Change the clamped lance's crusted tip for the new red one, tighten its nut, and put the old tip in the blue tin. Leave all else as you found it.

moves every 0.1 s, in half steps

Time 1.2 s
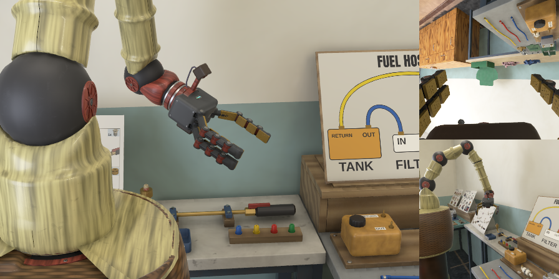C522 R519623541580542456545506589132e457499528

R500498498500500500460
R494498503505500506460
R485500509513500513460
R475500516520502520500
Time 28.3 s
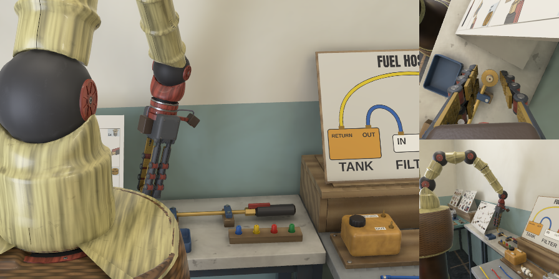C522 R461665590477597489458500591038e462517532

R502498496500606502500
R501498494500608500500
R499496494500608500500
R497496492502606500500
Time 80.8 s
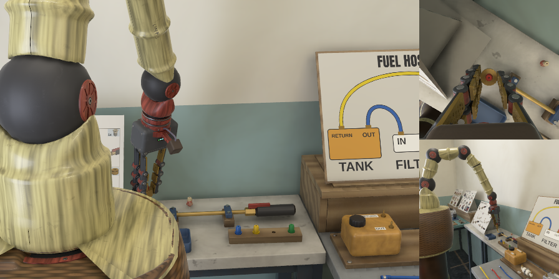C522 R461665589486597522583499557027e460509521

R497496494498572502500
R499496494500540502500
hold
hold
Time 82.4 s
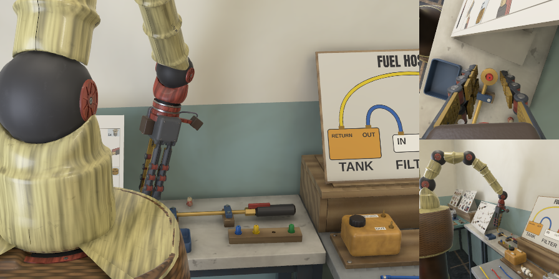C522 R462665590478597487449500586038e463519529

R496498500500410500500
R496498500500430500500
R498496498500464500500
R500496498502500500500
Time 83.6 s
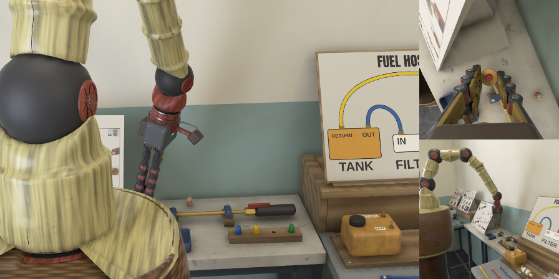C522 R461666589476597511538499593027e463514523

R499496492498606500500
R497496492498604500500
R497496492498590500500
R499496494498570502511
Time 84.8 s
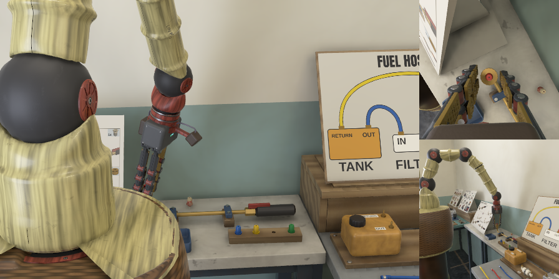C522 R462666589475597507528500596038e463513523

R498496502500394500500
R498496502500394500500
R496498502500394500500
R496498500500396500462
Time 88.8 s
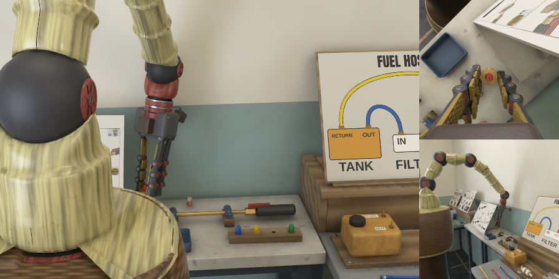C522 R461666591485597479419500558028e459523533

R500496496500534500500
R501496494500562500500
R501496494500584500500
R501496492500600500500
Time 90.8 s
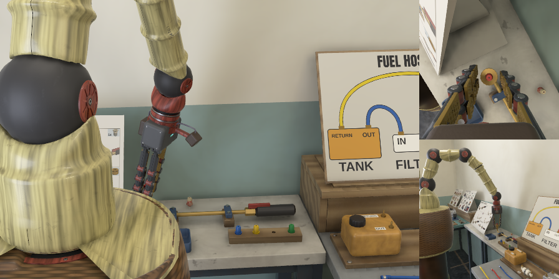C522 R462666589475597507527500596038e463514522

R498496502500394500500
R498496502500394500500
R498498500500394500500
R496498502500398500462
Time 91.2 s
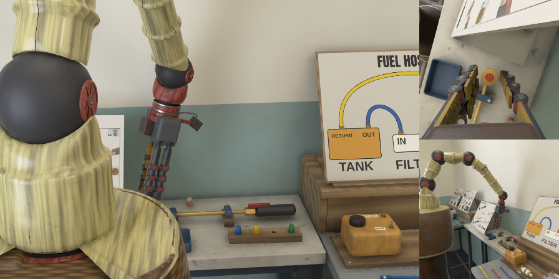C522 R462666590477597489458500591038e462520529

R496496502500410500500
R496496500502430500500
R498496496502464500500
R500496496500500500500
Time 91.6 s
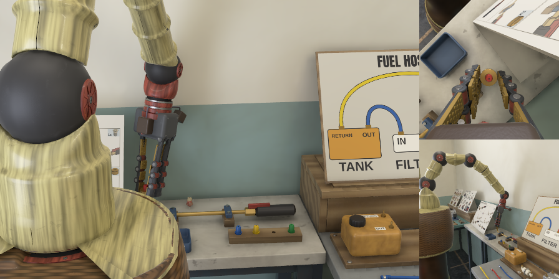C522 R461666590485597479419500558028e459523532

R502496496500534500500
R502496496500562500500
R501496494500584500500
R501496494500600500500
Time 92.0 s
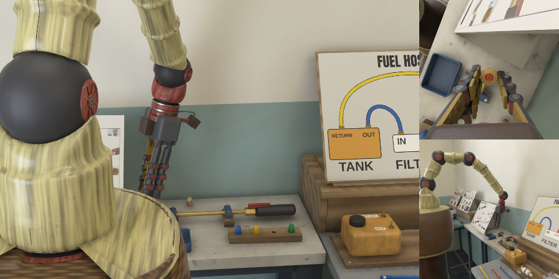C522 R461666590476597490457499590028e462521530

R501496492498608500500
R501496492496610500500
R499496492496608500500
R499496492498610500500
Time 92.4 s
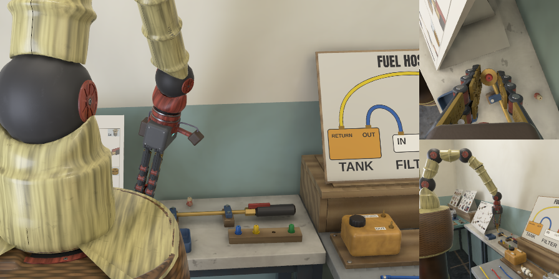C522 R462666589476596511536498593027e463515522

R497496492496610500500
R495496494496606500500
R495496494496592502500
R497496494498574502500
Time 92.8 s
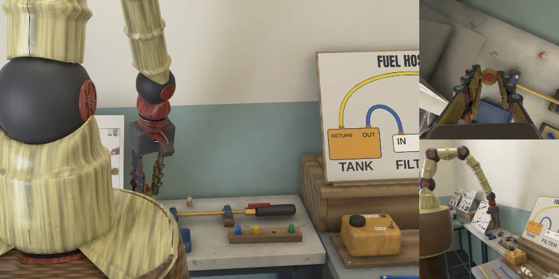C522 R461666589489597524589499546028e459509519

R500496496498544502500
hold
hold
R500496496500502502511
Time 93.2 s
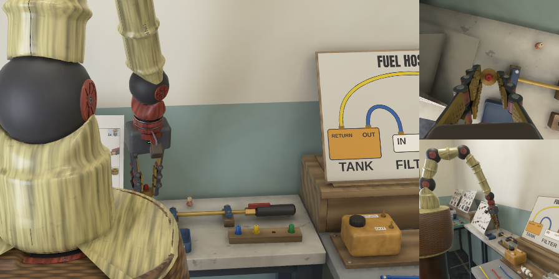C522 R461666588492597525594499535027e457508520

hold
hold
R500496496498502502500
hold
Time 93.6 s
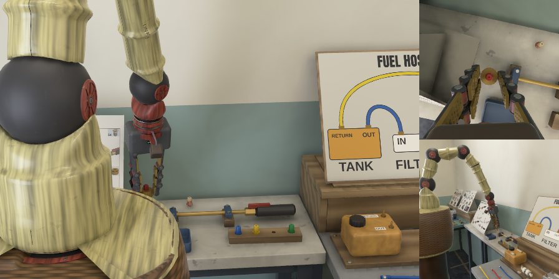C522 R461666588492597524594499534034e457507520

hold
R502494498
R502478498
R502460498500500500487
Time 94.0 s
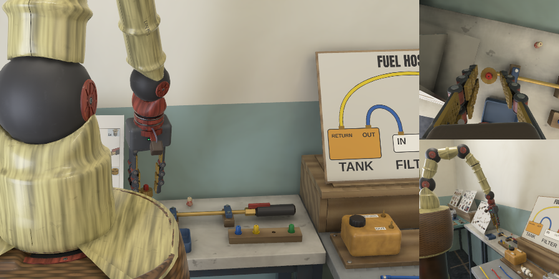C522 R461663588491597524594500534038e457506520

R506448503502502500500
R515448511506504501500
R539462529516508505500
R562484545525512506500
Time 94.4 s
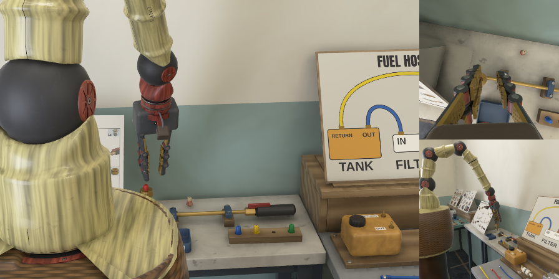C522 R467654593491594533596499529025e459501514

R577510553529514507500
R579530557531514509500
R569552550529512507500
R554564537523510506500
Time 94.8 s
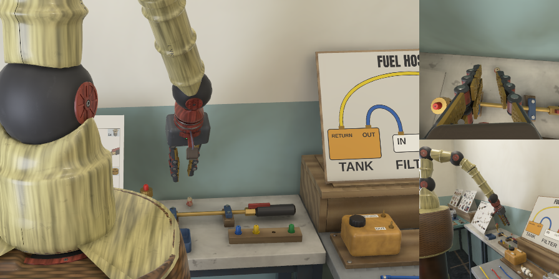C522 R482663605489585551598500520025e465521506

R532560521514506503500e517580507
R513544509510502501500e514544521
R504524500e505524514
Re500512504
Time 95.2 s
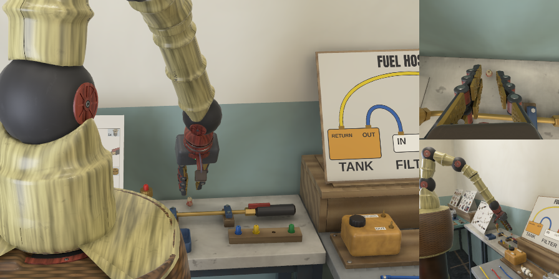C522 R486672607489582556598500519025e469532508

hold
hold
hold
hold
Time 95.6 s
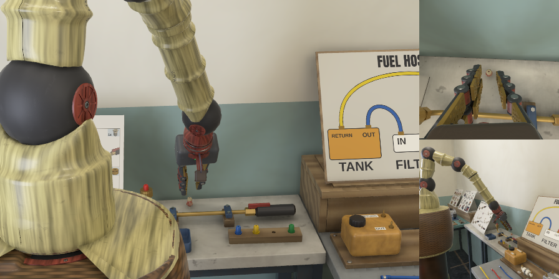C522 R486671607489582556598500519025e468533507

R498500500
hold
R498498498
hold
hold
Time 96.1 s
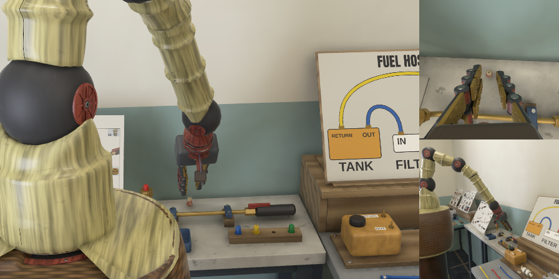C522 R485672607489582556598500519025e468533508

R498510502
R497526508e507524528
R495536512
R495534516500502498500
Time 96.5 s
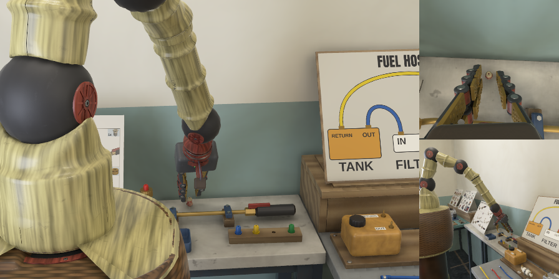C522 R485678610489582556598500519025e469537511

R495530510
R495518507
R496506500
R498498498
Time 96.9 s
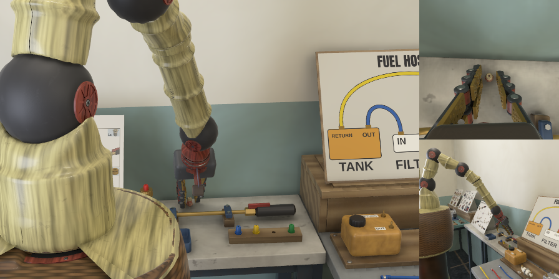C522 R484682612490582556598500518025e469542513

R500496498
R500498498500500500482
hold
hold
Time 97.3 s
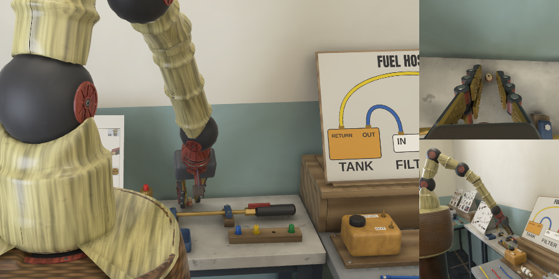C522 R485683612490582556598500518025e469542513

R498496498
hold
hold
hold
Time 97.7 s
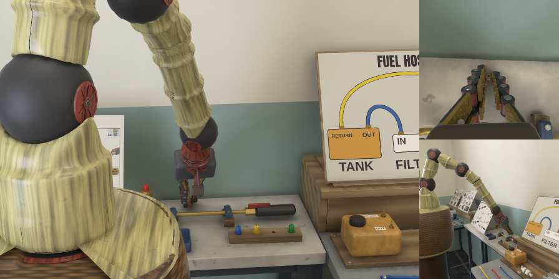C522 R484683612490582556598500518010e469542513

hold
hold
R500496498500500500496
hold
R498496498500500500504
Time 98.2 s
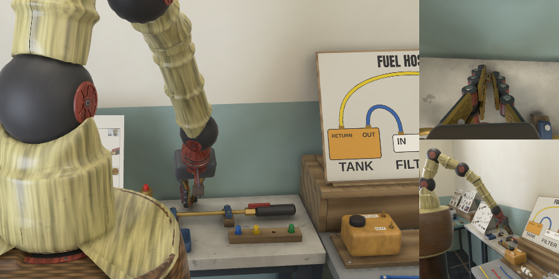C522 R485683612490582556598500518009e469542513

hold
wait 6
R500496496
hold
R500494496
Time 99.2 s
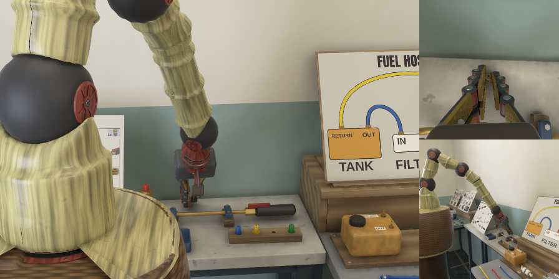C522 R485682612490582556598500518009e469542513

hold
hold
R498478496
R497454492
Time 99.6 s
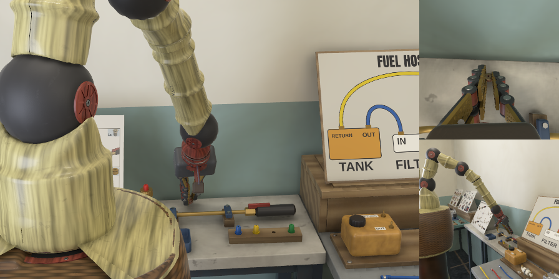C522 R485679612490582556598500518009e469540513

R493434468
R486430439500502500500
R482440411500506500500
R478458394500506500500
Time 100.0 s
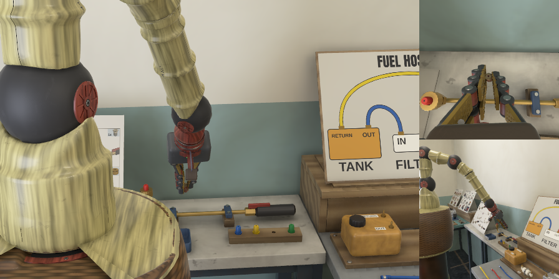C522 R482666597492582557599499515009e465528500

R476478386498506502500
R476494386498506502500
R456574329482504506500
R486510407504506500500
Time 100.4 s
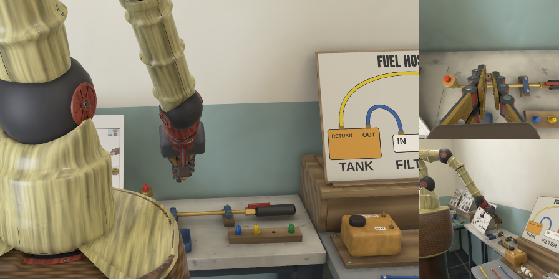C522 R482654587497575566599495510009e461516486

R449620332475502508500
R499522466508504497500
R483548441
hold
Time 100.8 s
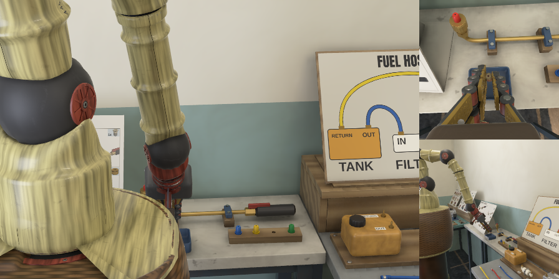C522 R475671564495582557600499509009e462518489

hold
hold
hold
hold
R498512496e508510521
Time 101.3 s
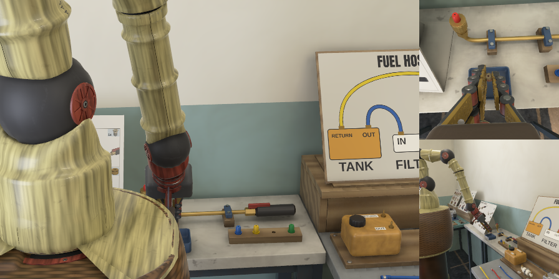C522 R475671564495582557600499509009e463517489

R498528496e513520535
R498536496e515528537
R498534496e513528533
R498524496e510522527
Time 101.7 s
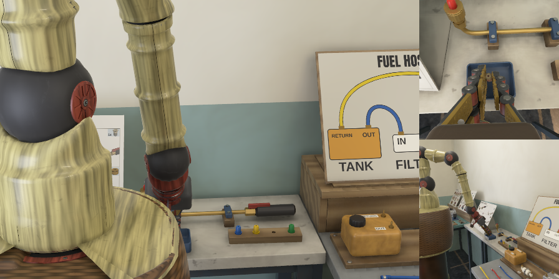C522 R474679564495582557600500509009e466522496

R500514496500502502513e510516521
R500504498
R500500498500500500500
R500498498
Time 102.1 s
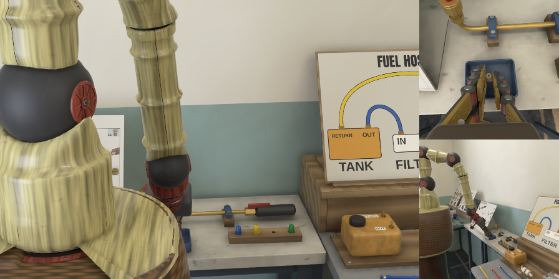C522 R474681564495582557600500508014e467524499

hold
hold
hold
hold
R498480498
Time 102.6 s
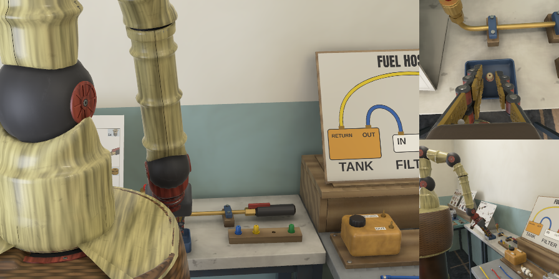C522 R474681564495582557600500508022e467524499

R500460496500500500523
R499442494
R501432488
R502420478
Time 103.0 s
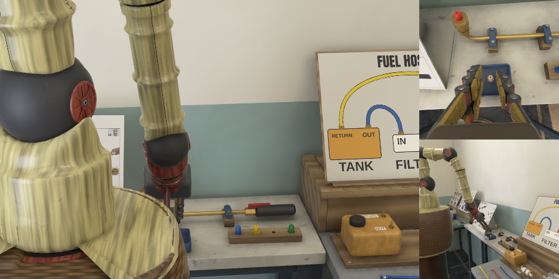C522 R475668562495582557600500508027e465514493

R503410466
R504410457
R504418457e482440433
R503438468
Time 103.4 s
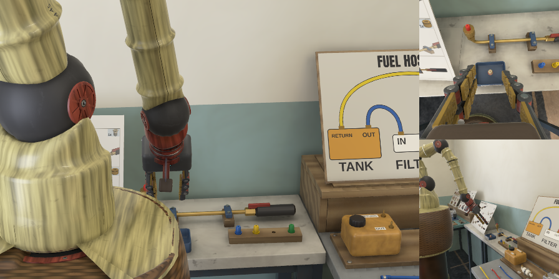C522 R475650553495582557600500508045e461498480

R502456478e486474459
R501480488e492490479
R502494496e499500494
Re502502504
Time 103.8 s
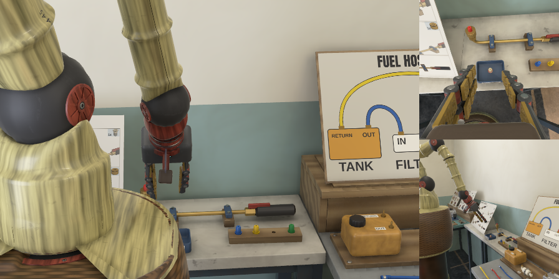C522 R475646551495582557600500508045e459495474

hold
hold
hold
hold
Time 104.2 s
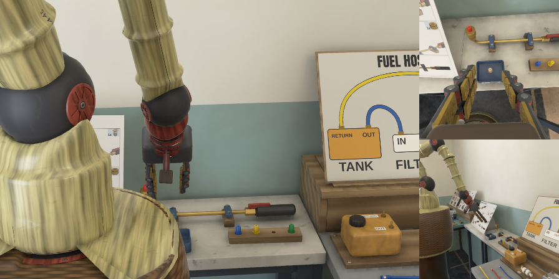C522 R475646551495582557600500508045e459495474

R500496498
hold
hold
hold
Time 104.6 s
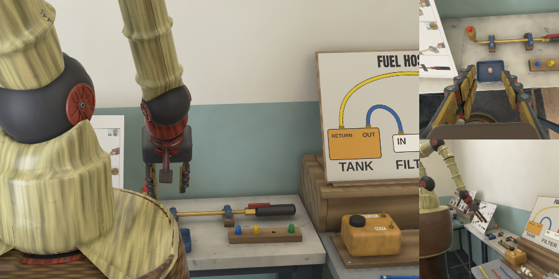C522 R475646551495582557600500508045e459494474

hold
hold
hold
hold
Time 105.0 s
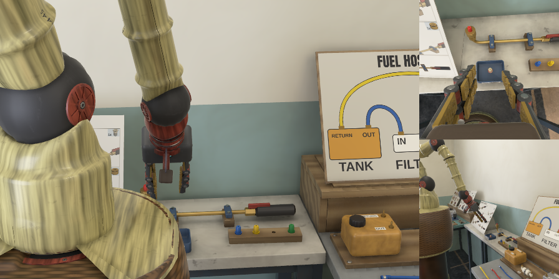C522 R475646551495582557600500508045e459494474

done
